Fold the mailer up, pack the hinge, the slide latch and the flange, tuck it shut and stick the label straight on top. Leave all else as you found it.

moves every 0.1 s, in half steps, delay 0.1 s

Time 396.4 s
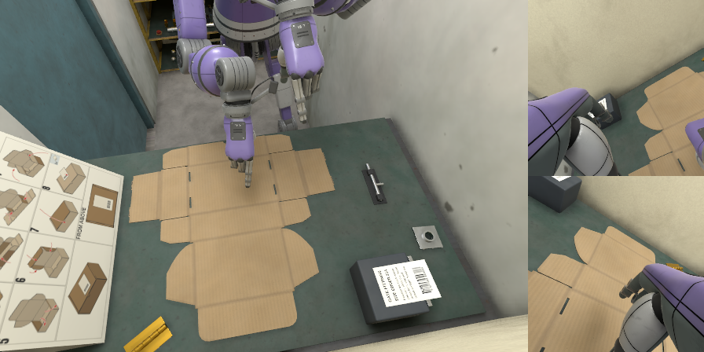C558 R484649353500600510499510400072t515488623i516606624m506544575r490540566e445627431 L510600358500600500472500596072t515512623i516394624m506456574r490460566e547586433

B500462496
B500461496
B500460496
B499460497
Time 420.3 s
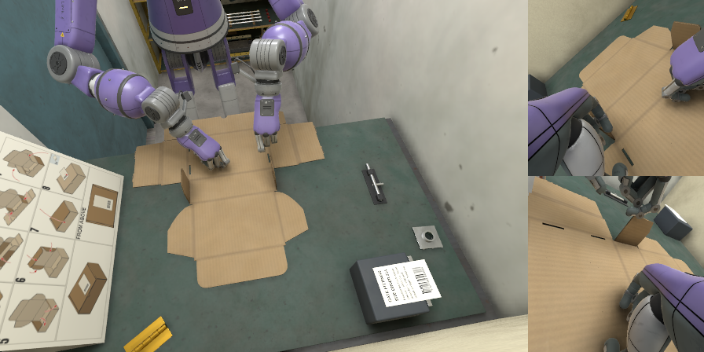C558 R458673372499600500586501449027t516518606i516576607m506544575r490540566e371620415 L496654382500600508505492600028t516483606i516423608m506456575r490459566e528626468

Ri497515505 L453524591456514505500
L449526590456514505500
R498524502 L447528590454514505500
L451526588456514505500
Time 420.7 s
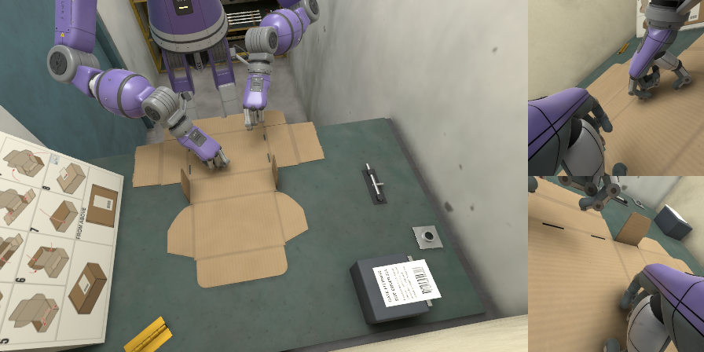C558 R458673372499600500586501449028t516517607i516576607m506544575r490540566e371620415 L486659400496597477514524596028t516483606i516423608m506456575r490459566e529629499

Rt499499500i497516505 L467516558470510504500
L490506520
L500502498498500500500
hold
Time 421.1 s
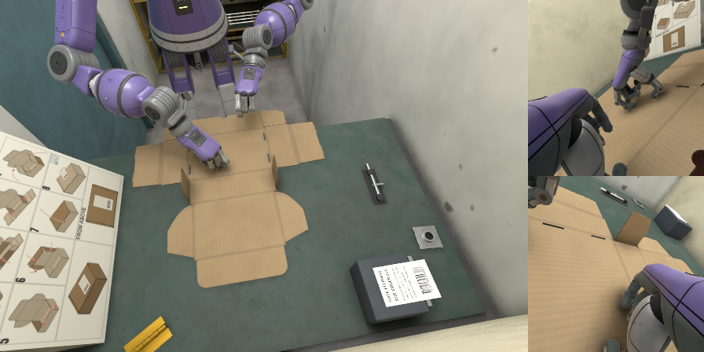C558 R458673372499600500586501449029t516517607i516576607m506544575r490540566e371620415 L482661407493593464518537591028t516483606i516423608m506456575r490459566e527628512

L502502498
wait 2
L502504498
L504504497
hold
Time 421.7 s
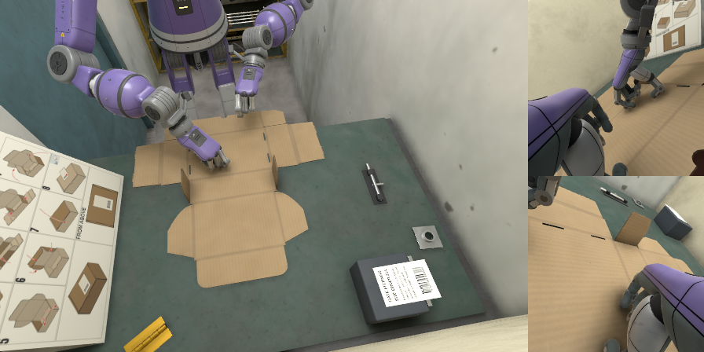C558 R458673372499600500586501449029t516517607i516576607m506544575r490540566e371620415 L482661407493593464518536591028t516483606i516423608m506456575r490459566e527628512

hold
L502502498
hold
Rt500500499 L501502496
R500524498i498515505 L501502494 B498501499
R499524494 L502502491 B497501498
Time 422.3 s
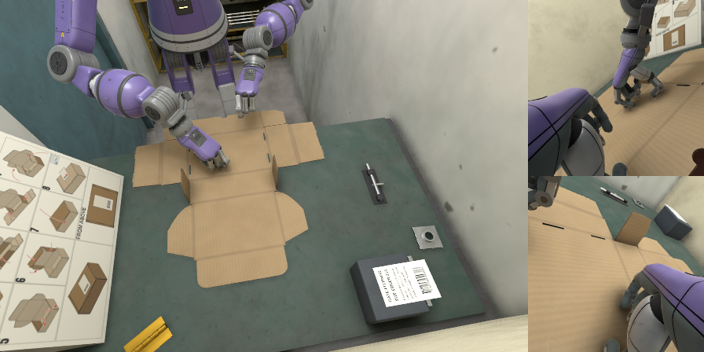C558 R459673372499600500586501449028t516517606i516576607m506544575r490540566e371620415 L482661407493593464518536591028t516483606i516423608m506456575r490459566e527628512

R500524492503498505500 L502500489500498500500 B495502497
R500524488 L503500483 B493504497
R500524482t500499500 L502502479500498500500 B491505496
R502524481i497514505 L504502481 B490505495
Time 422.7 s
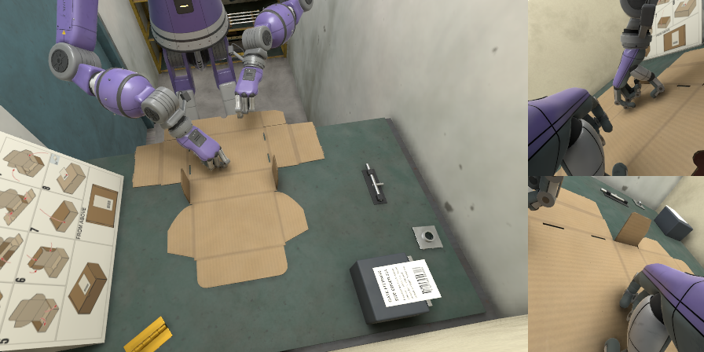C558 R458673372499600501586501450028t516518606i517576607m506544575r490540566e372620417 L482661407494593464518536591028t516483606i516423608m506456575r490459566e527630511

R504524479503498505500 L503502477500498500500 B489506494
R503524475 L501502473 B487507494
R503524473503498505500 L503502473500496502500 B486507493
R503524473501498506500 L505500473 B486507493
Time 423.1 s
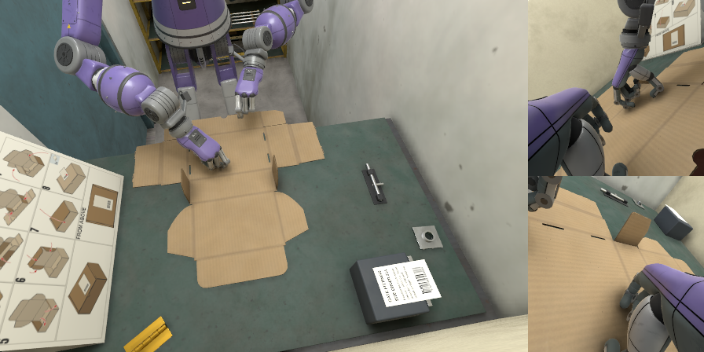C558 R459673372499600501586501449028t516517606i516576607m506544575r490540566e375618421 L482661407493593464518536591028t516483606i516423608m506456575r490459566e527631511

R503524473501498506500 L502500469500496500500 B486507493
R502524471503498505500t501500500 L501502467 B485508493
R502524471503498505500 L504502469500498500500 B485508492
R504524471503498505500 L504502471500498500500 B485508492
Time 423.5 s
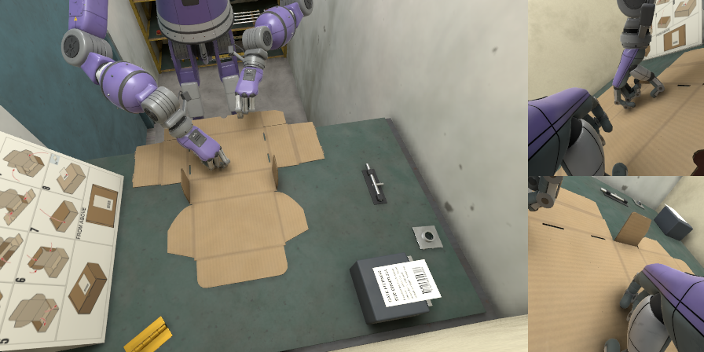C558 R458673372499600501586501450028t516517606i516576607m506544575r490540566e380616427 L482661407493593464518537591028t516483606i516423608m506456575r490459566e527633511

R502524471503498505500 L502500471500496500500 B486507493
R502524471503498505500 L500502471 B486507493
R503524473501498506500 L503502473 B486507493
R501524477 L503502475500498500500 B487506494
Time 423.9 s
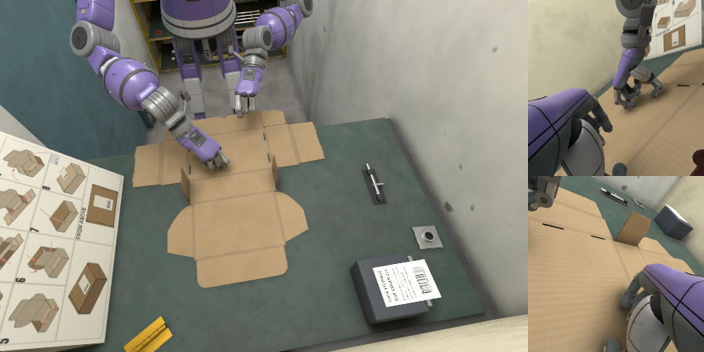C558 R458673372499600501586501450028t517517606i516576607m506544575r490540566e385614432 L482661407493593464518537591028t516483606i516423608m506456575r490459566e527635511

R502524479503498505500i497513505 L503500475 B489506495
R500524482 L502502479500498500500 B491505495
R501524485t499500500 L502502481 B492504496
R500524488 L501502485502498502500 B493503497
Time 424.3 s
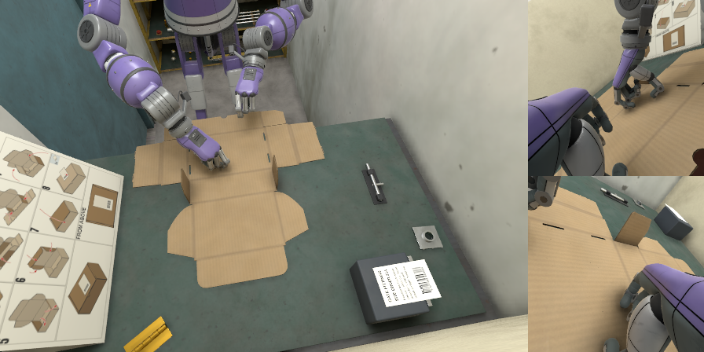C558 R458673372499600501586502449028t517517606i516576607m506544575r490540566e389613435 L482661407493593464518537591028t516483606i516423608m506456575r490459566e527635511

R498524492 L500502488 B495502498
L500502492500498500500
hold
hold
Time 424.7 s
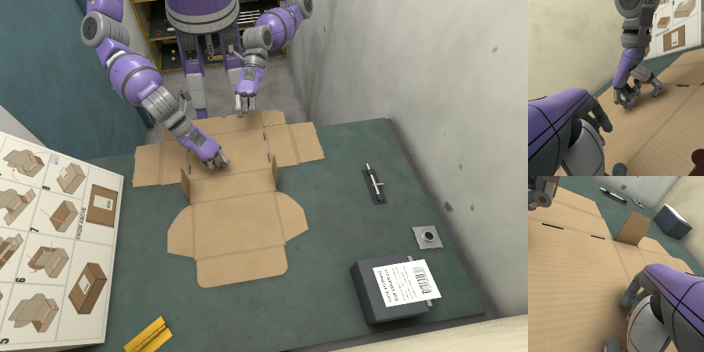C558 R458673372499600501586501449028t516517606i516577607m506544575r490540566e390612436 L482661407493593464517537591028t516483606i516423608m506456575r490459566e527636511

Ri497512505
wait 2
R502508498500500500500 L487510517
R502514498t501500500 L473518536
R500524498 L466526546498500500500
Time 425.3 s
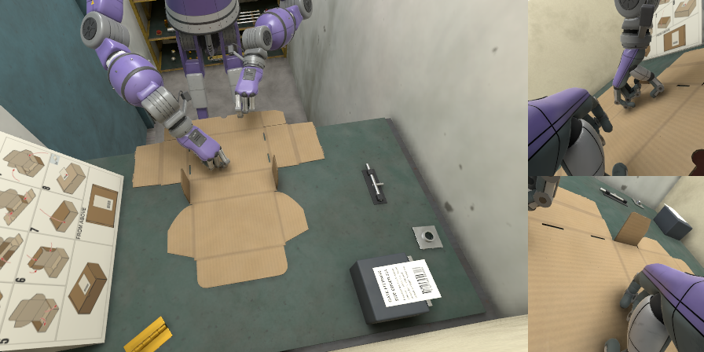C558 R459673371500600500586500449030t516517606i515580609m506544575r490540566e389613436 L480662410493593464517536592028t516483606i516423608m506456575r490459566e525637514

R498530502i498508503 L472532541
Ri499507504 L482550524
Ri499505503 L494558501
Rt500503500i500498501m500500499r500500499 L503552477
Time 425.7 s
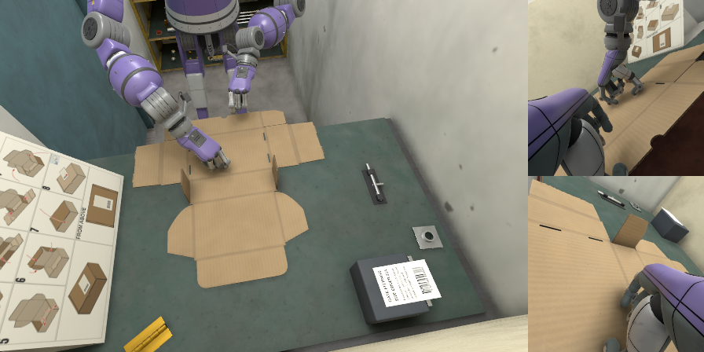C558 R459673371501600499586498449029t517517606i516579608m506544575r490540566e390613437 L475669417493593463517538591028t516483606i516423608m506456575r490459566e520639521

Rt500506499i501494499m500500497r500500497 L508530462
Rt500507499i501493499 L508492462502498500500
R495528505t500506499i501494499m500500497r500500497 L506460470506496499500
Rt500503500m500500497r500500497 L507446472512492500500
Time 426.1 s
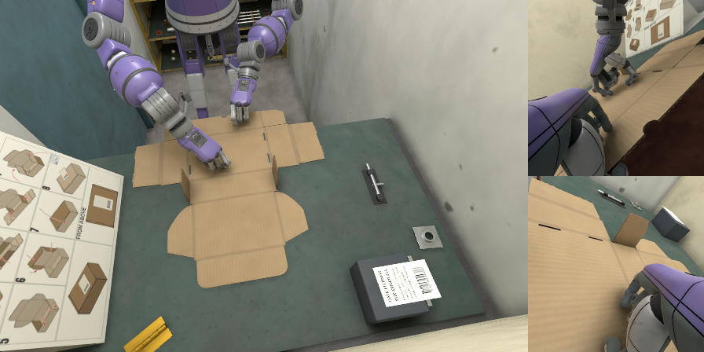C558 R459674371500600500586500449024t516520605i517574606m506544572r490540563e391612436 L477673411494593464517536592028t516483607i516423608m506456575r490459566e519639515

Rt500501501i500499501m500500497 L509444465520488498500
Rt500499501i499501501m500500497r500500497 L511450453526484497500t500498499
Rm500500497r500501498 L511458445528482498500t500497499
Rt500498501i499502502m500500499r500501500 L512470438528482498500
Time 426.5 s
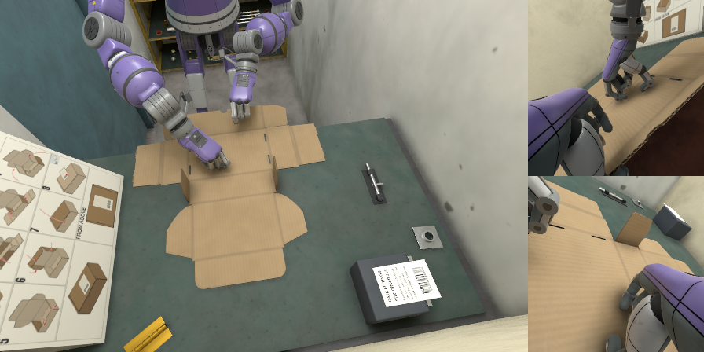C558 R459674371499600500586501449022t516521605i517572605m506544568r490540560e391612436 L479663404498597477509523597030t516485607i516423608m506456575r490459566e517639500

Rm500500501r500501502 L515482434524482499500t500497498e478480404
Rt500497501i499503502m500500503r500500503 L516496429516482499500t500497498
L517510431508484500500
Rm500500502r500499502 L514524438t499498499
